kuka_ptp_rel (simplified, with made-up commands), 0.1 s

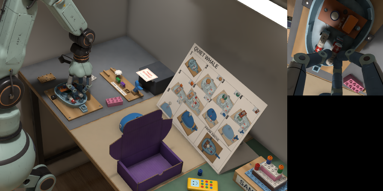R joints -9 5 134 -4 35 15, 286 48 53, -7 -2 -100, 100 -4 -7, 7, tips 0 -15 146, 10 7 143, -1 7 144. Torso joints 166. Base. Camera -413 -1255 1204, 49 62 -62, 81 -58 6

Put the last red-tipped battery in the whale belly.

PTP_REL {A1 -0.13, A2 0.74, A3 0.23, A4 -0.66, A5 -0.96, A6 0.99}
GRIP(6.4)
